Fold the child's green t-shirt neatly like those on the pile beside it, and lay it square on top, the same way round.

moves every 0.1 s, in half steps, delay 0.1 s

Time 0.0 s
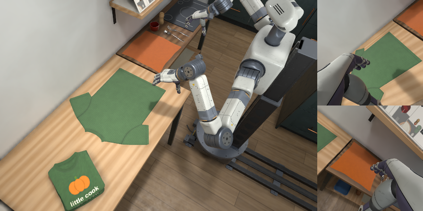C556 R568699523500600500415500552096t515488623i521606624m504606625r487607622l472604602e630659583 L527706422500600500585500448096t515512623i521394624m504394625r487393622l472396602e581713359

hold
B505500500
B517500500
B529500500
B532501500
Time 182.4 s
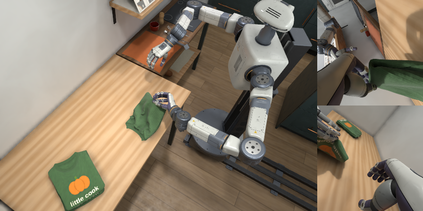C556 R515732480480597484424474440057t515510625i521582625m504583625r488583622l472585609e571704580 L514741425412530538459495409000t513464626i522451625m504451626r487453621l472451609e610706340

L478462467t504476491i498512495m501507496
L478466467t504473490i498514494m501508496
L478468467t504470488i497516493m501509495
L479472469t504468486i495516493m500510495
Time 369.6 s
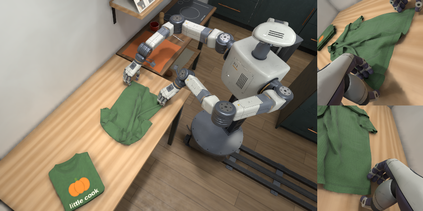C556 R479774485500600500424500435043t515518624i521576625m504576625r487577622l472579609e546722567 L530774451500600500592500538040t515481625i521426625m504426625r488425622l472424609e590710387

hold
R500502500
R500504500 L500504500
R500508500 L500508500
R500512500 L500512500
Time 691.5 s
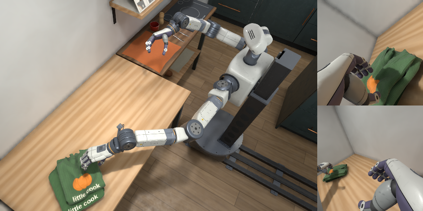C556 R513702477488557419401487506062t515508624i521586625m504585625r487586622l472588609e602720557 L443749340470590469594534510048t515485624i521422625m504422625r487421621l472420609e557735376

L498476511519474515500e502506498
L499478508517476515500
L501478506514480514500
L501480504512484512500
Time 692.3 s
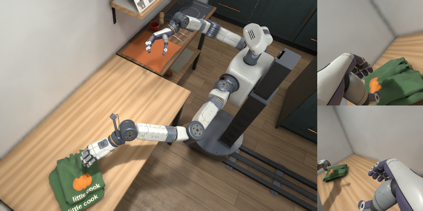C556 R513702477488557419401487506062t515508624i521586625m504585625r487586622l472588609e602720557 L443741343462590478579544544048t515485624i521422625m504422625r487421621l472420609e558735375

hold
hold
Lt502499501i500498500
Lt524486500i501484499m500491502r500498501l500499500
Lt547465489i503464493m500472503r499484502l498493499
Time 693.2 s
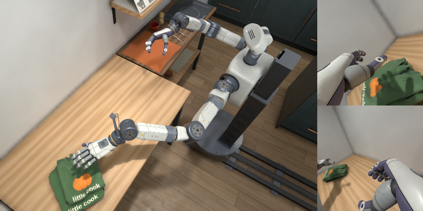C556 R513702477488557419401487506062t515508624i521586625m504585625r487586622l472588609e602720557 L443740343462590478578544545038t570410583i526361601m504355610r483364606l462388596e558735375

Lt491488491m500492492r499491491
Lt493497500l499496496
L498504500t495498500l500498498
L496512503
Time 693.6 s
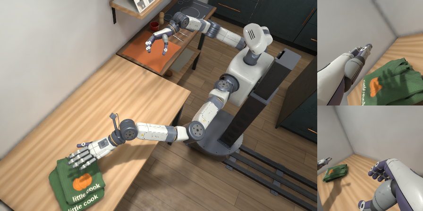C556 R513702477488557419401487506062t515508624i521586625m504585625r487586622l472588609e602720557 L443741343462590478578544545030t557397575i527357597m504347602r482356598l460377585e558735375

L494520503502502500500
L492526503
L492530503502502498500
L491534508500504498500
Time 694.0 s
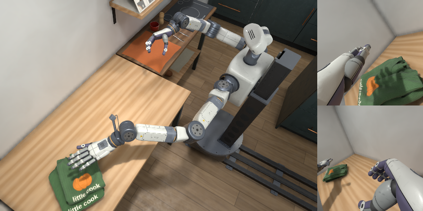C556 R513702477488557419401487506062t515508624i521586625m504585625r487586622l472588609e602720557 L442746344462590479579543544029t556396574i527357597m504347602r482355597l460377585e558735375

L491538508500504498500
L491540506502504498500
L491542506
L491544508502504498500
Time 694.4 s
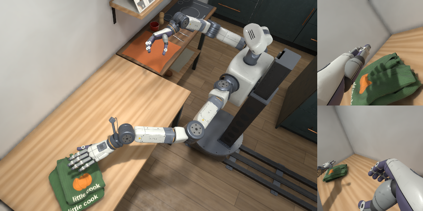C556 R513702477488557419401487506062t515508624i521586625m504585625r487586622l472588609e602720557 L440754345463591481581541542029t556396574i527357597m504347602r482355597l460377585e558735375

L493544505
L494544503502504498500
L494544503502504498500
L494544503502504498500
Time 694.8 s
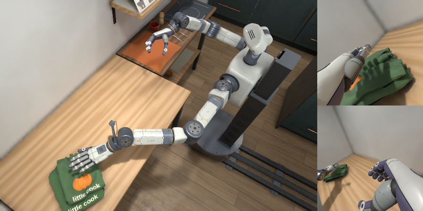C556 R513702477488557419401487506062t515508624i521586625m504585625r487586622l472588609e602720557 L438763346464592483582540540029t556396574i527357597m504347602r482355597l460377585e558736376

L496544503
L498540502502504498500
L498538500
L500534500
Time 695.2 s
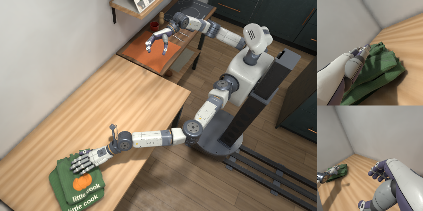C556 R513702477488557419401487506062t515508624i521586625m504585625r487586622l472588609e602720557 L438771347465592484584538539029t556396574i527357597m504347602r482355597l460377585e557736376

L500532500500502498500
L500526500
L500520500500502500500
L500510500
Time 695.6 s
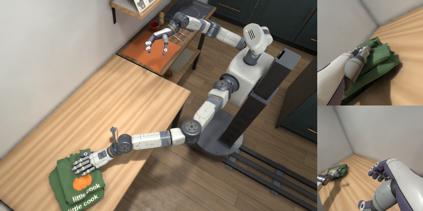C556 R513702477488557419401487506062t515508624i521586625m504585625r487586622l472588609e602720557 L438777347465593485585538537029t556396574i527357597m504347602r482355597l460377585e557736376

hold
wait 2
L500502500
L500506500
L500510500
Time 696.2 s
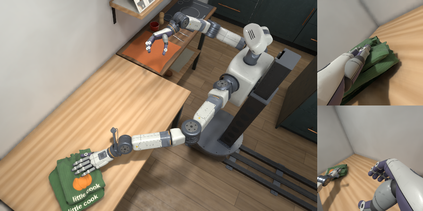C556 R513702477488557419401487506062t515508624i521586625m504585625r487586622l472588609e602720557 L438778347465592485585538537029t556396574i527357597m504347602r482355597l460377585e557736376

L500510500
L500510500
hold
L500502500
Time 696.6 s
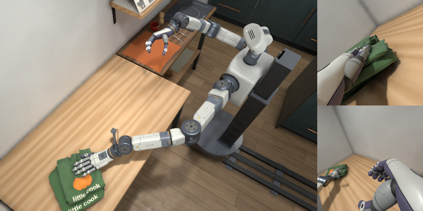C556 R513702477488557419401487506062t515508624i521586625m504585625r487586622l472588609e602720557 L438779347465592485585538537030t556396574i527356597m504346602r482355597l460377585e557736376

L500500500502500498500
L500502500
Li499500500
hold
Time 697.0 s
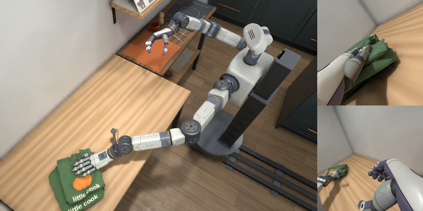C556 R513702478488557419401487506062t515508624i521586625m504585625r487586622l472588609e602720557 L438779347465593485585538537030t556396574i527356597m504346601r482355597l460377585e556736376

Lm501501501
L500504500
Li500501500
hold
hold
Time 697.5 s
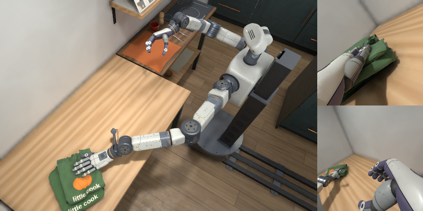C556 R513702478488557419401487506062t515508624i521586625m504585625r487586622l472588609e602720557 L438780347465593485585538537030t556396574i526357597m505346601r482355597l460377585e556736376

Lm500501502r501500501
Li501500501l499500500
hold
Lm499501501
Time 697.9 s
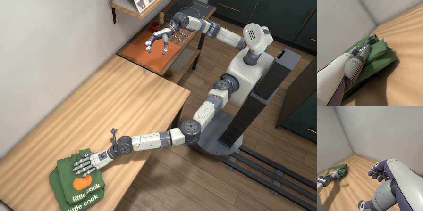C556 R513702478488557419401487506062t515508624i521586625m504585625r487586622l472588609e602720557 L438780347465593485585538537030t556396574i527356596m505346602r483354597l460377585e556736376

Lm499500499r500501501
hold
Lm500502501l500501500
Lm500502502r499500500
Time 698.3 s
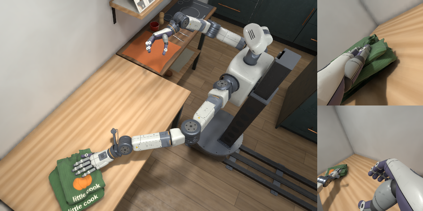C556 R513702477488557419401487506062t515508624i521586625m504585625r487586622l472588609e602720557 L438780347465593485585538537030t556396574i527356597m504346601r483355598l460377585e557736376

hold
Li500501501
Lr500501500
Ll500500501
hold
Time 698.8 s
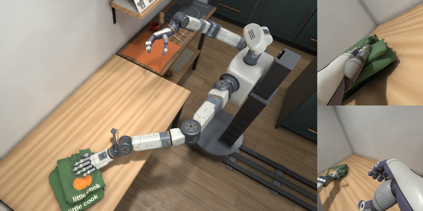C556 R513702478488557419401487506062t515508624i521586625m504585625r487586622l472588609e602720557 L438780347465593485585538537029t556396574i527357597m504347602r482355597l460378585e556736376

L498504500m500501502
L498504498
L495502495500498500500
L495502493500496500500l501500500
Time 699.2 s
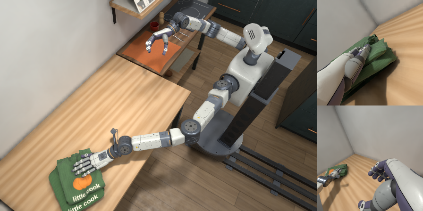C556 R513702478488557419401487506062t515508624i521586625m504585625r487586622l472588609e602720557 L438780347465593485585538537029t556396574i527357597m504347602r482355597l460377585e556737377

L494504491i499500500m500501501
L494504491502496498500
L492504491502494498500r500501501l500500499
L492504491m499501500
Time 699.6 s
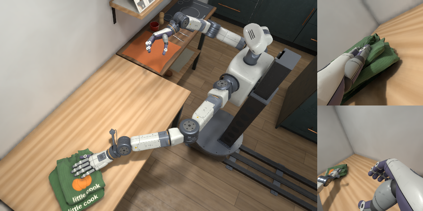C556 R513702478488557419401487506062t515508624i521586625m504585625r487586622l472588609e602720557 L437780345466593484584538540029t556396574i526357597m505347602r483355597l461377585e554738379

L492502489500494500500
L492504489
L492504489502494498500i501500500m499500501r499500501l499500501
L492502489502494498500
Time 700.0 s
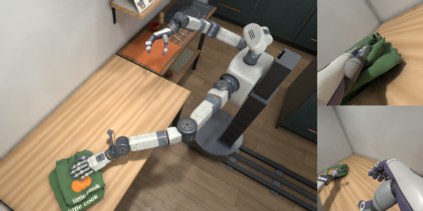C556 R513702478488557419401487506062t515508624i521586625m504585625r487586622l472588609e602720557 L435780343466592483582538542029t556396574i526357597m505347602r483356597l461377584e551739381

L494502489502494498500
L494504491
L494504491500496500500
L493504493500496500500m498501501
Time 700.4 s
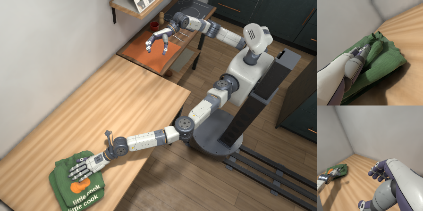C556 R513702478488557419401487506062t515508624i521586625m504585625r487586622l472588609e602720557 L434780341467593482581538545030t556396574i527357597m505346602r483355597l460377585e549740383

L495504493502496498500
L497502494502496498500
L497502496
hold
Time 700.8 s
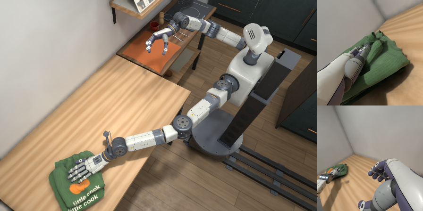C556 R513702478488557419401487506062t515508624i521586625m504585625r487586622l472588609e602720557 L433780340467592480580538546030t556396574i527357597m504346602r482355597l460377585e547741385

L500504498
hold
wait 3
Lm500501500
hold
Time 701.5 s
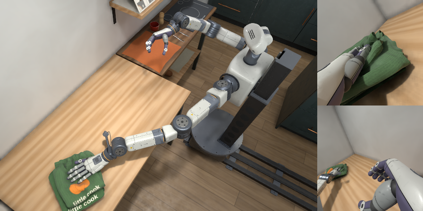C556 R513702478488557419401487506062t515508624i521586625m504585625r487586622l472588609e602720557 L433780340467592480580538547030t556396574i527357597m504347602r482355597l460377585e547741385

hold
Li499500500m499501501r499501501
hold
Lm499501502
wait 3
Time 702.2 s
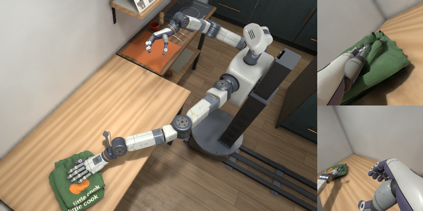C556 R513702478488557419401487506062t515508624i521586625m504585625r487586622l472588609e602720557 L433780340467592480580538547030t556396574i526356596m504347602r482355598l460377585e547741385

Li500500501l500500499
L500498498500500500500i501500501
L500490498502500500500
L500480498i501499499m500501501
L498472500r500501500l500500501
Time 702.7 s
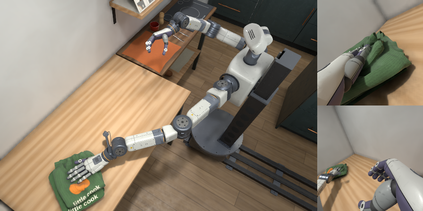C556 R513702477488557419401487506062t515508624i521586625m504585625r487586622l472588609e602720557 L433779339467592481580538547029t556396574i527356597m504347603r482356598l460377584e547740385

L500466502i500499498m500500499r501500499
L502464502500500502500m500499499
L506460499r500499499
L510458500498502502500i500499498
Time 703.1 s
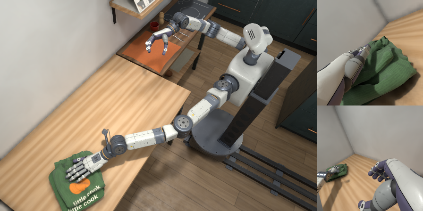C556 R512702478488557419401487506062t515508624i521586625m504585625r487586622l472588609e602720557 L433773340467592481580538547029t556396574i527357598m504347602r482356598l460377585e547739385

L514458502i500499498
L520458499i500498497
L522458500500500502500i500498497
L526460500
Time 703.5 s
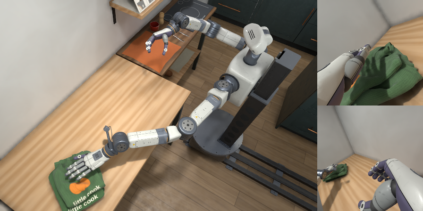C556 R513702477488557419401487506062t515508624i521586625m504585625r487586622l472588609e602720557 L435764340466592481580539546029t556396574i527359600m504347602r482355597l460377585e551738381

L528462499498502502500
L528464499
L529468501
L527472502
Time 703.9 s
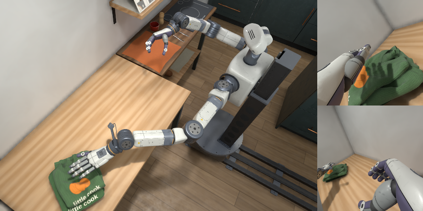C556 R513702477488557419401487506062t515508624i521586625m504585625r487586622l472588609e602720557 L441756339464591480579541545028t556396574i526359600m504347602r482355597l460377585e558736375

L524476500500502500500
L520478499
L516484499
L508490501
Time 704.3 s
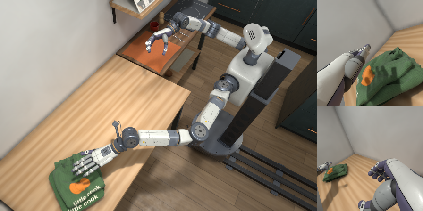C556 R513702477488557419401487506062t515508624i521586625m504585625r487586622l472588609e602720557 L446750340464591480580541544028t556396574i526359600m504347602r482355597l460377585e564735372

hold
hold
L500502500
hold
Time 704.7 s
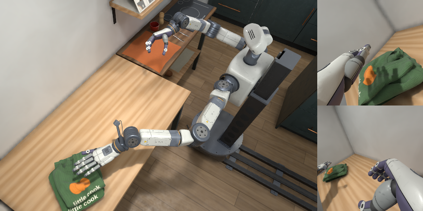C556 R512702477488557419401487506062t515508624i521586625m504585625r487586622l472588609e602720557 L447749340464591480580541544028t556396574i526359600m504347602r482355597l460377585e564735372

L505502507
L509504519
L513506528
L516506534e522506488
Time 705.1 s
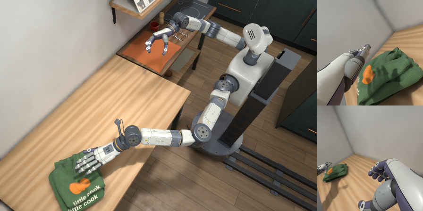C556 R513702477488557419401487506062t515508624i521586625m504585625r487586622l472588609e602720557 L448750342464591480580541544028t556396574i526359600m504347602r482355597l460377585e566734371

L518508537e522504488
L519510539502498498500
L521512543
L522514547
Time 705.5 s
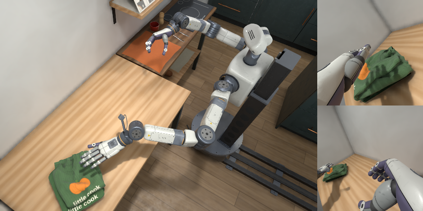C556 R513702477488557419401487506062t515508624i521586625m504585625r487586622l472588609e602720557 L452752350465591480580540545028t556396574i526359600m504347602r482355597l460377585e570734368

L522518547502500498500
L522522547
L520526547502500498500
L520532545
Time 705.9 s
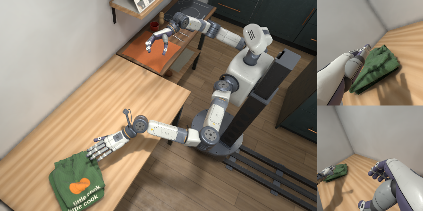C556 R513702477488557419401487506062t515508624i521586625m504585625r487586622l472588609e602720557 L457756360465592481580540546028t556396574i526359600m504347602r482355597l460377585e574734366

L515536544502498498500
L515542542501498496500
L512546536
L509550531502500498500
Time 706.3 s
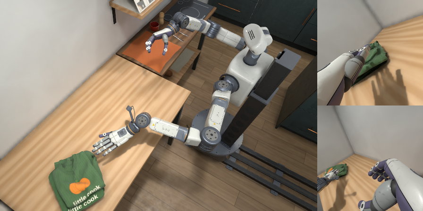C556 R513702477488557419401487506062t515508624i521586625m504585625r487586622l472588609e602720557 L461765369467593481580538547028t556396574i526359600m504347602r482355597l460377585e576733366

L507550527
L504550522502500498500
L501550516
L498548511502500498500
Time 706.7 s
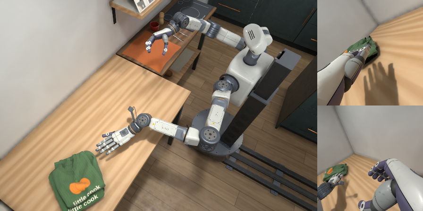C556 R513702477488557419401487506062t515508624i521586625m504585625r487586622l472588609e602720557 L462774374468593482580537547028t556396574i526359600m504347602r482355597l460377585e576733366

L497544507502500498500
L496538503
L496536501
L496530499500498498500
